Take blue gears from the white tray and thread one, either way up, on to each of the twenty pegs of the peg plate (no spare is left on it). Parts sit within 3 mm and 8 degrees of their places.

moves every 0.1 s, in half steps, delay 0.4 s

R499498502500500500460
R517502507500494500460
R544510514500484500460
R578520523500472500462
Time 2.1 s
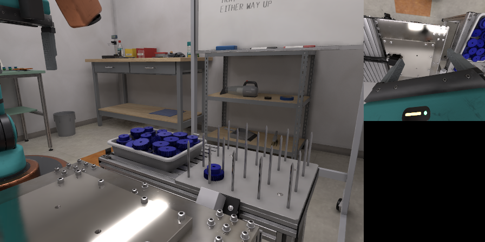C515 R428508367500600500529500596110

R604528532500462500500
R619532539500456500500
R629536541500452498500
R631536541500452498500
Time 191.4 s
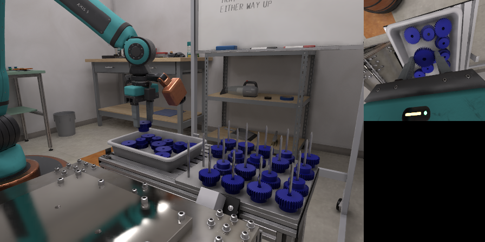C515 R469556446499600502559499581051

R601452419
R611470411
R613484408497500500500
R615494406
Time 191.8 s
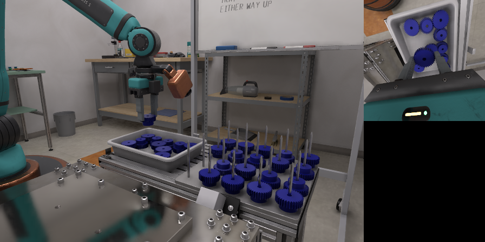C515 R475549442499600502559499581051

R613498408496500498500
R610502410
R595502424
R575502439
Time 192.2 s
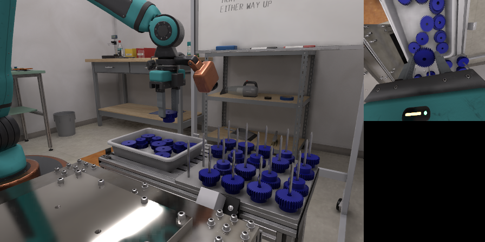C515 R493544427499600502559499581051

R547500463
hold
R506496495499500498500
hold
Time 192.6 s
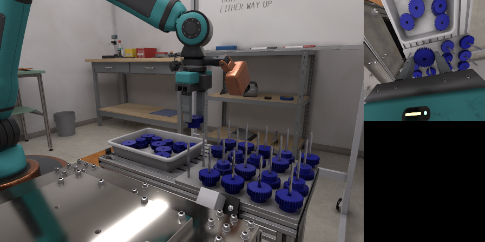C515 R511545413499600501559500581051

hold
hold
hold
R498508501
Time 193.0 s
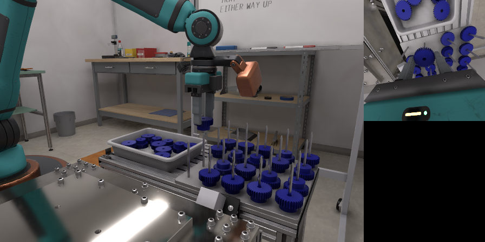C515 R515545410500600500559500581051

R498518501
R498526501
R500530500
R500538500
R500552500
R498570501
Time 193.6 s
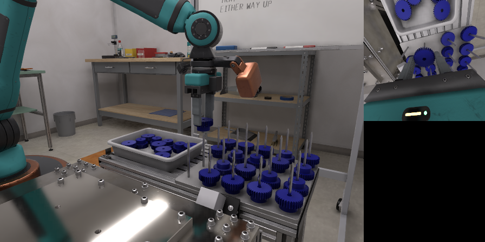C515 R515546410500600500559500581051

R498586501
R497588500
R497582500
R497562500
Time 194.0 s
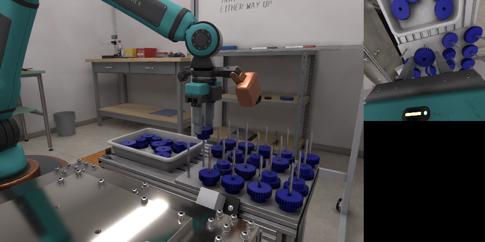C515 R515552410500600500559500581051

R498544501500500500515
R498524501500500500508
hold
hold
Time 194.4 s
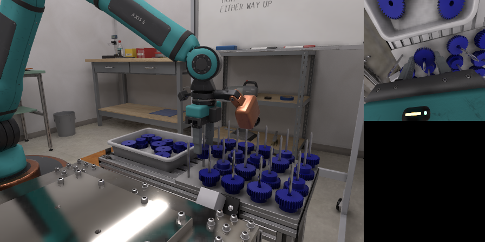C515 R515567410499600500559500581051

hold
hold
R498466501
R498430501
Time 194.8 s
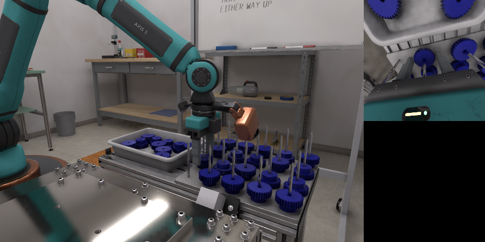C515 R515573410499600500559500581059

R498390501
R491372504500502500500
R466384525500510500500
R437412546500520500500
R412460566500532500500
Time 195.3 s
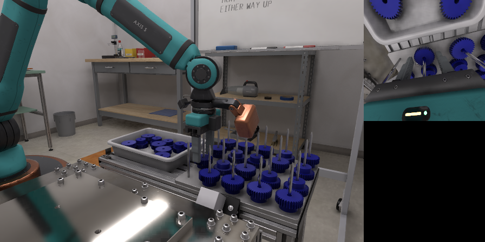C515 R515569410500600500559500581059

R401502575500542500500
R397536577500548500500
R401552574500548500500
R414550566500538500500
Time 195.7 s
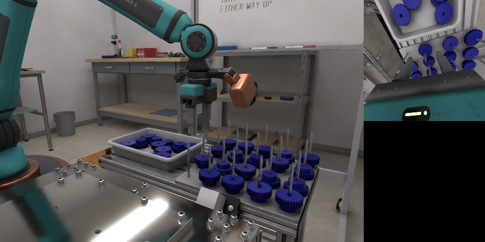C515 R511551413500600500563500578059

R432542551500528500500
R456524533
hold
R491502504
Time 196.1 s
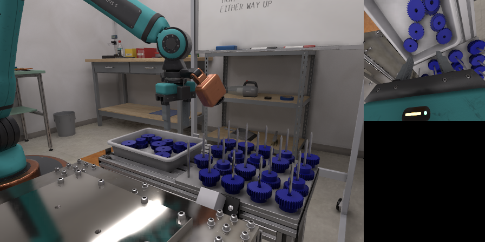C515 R495554426500600500580500560059

hold
hold
hold
hold
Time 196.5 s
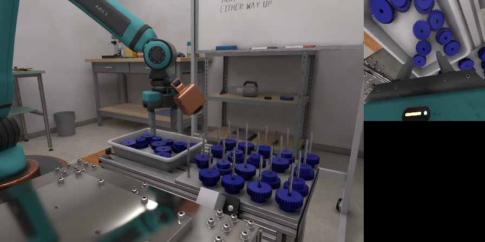C515 R486559432500600500587500550059

R498526499
R498552499
R498568499
R498564499
R500550500500500500500
R497540501
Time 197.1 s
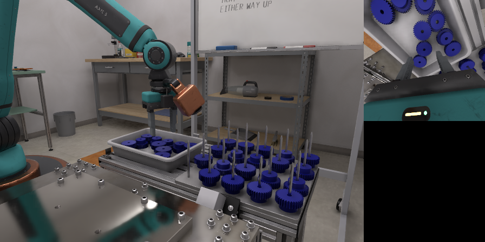C515 R486560432500600500587500550059

R497524501
hold
hold
R500498500500500500484
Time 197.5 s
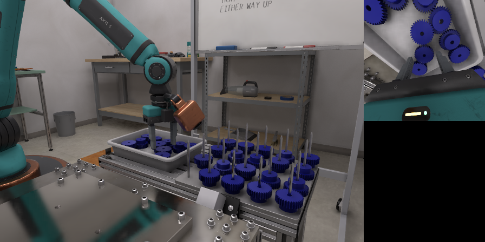C515 R486571432500600500587500550059

hold
hold
hold
R498496499
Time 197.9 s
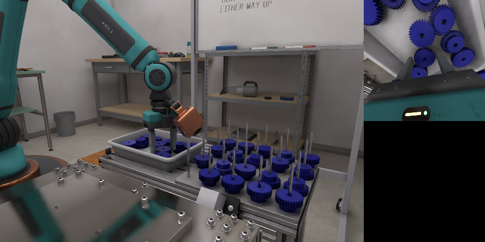C515 R486574432500600500587500550059

R498480499500500500490
R498460499
R500434500
R498418499
R499416497500494500500
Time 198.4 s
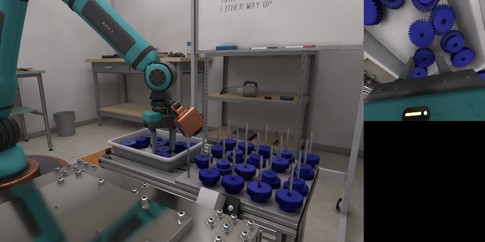C515 R486574432500600500587500550051

R500424496500490500500
R500448496500490500500
hold
hold
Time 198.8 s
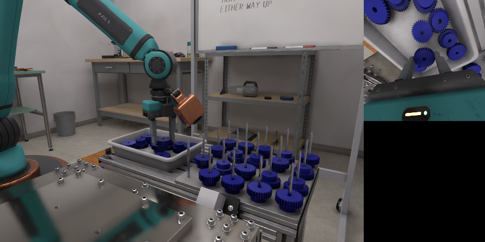C515 R486564432500600500587500550051

hold
hold
R505472489500494500500
R513448473500486500500
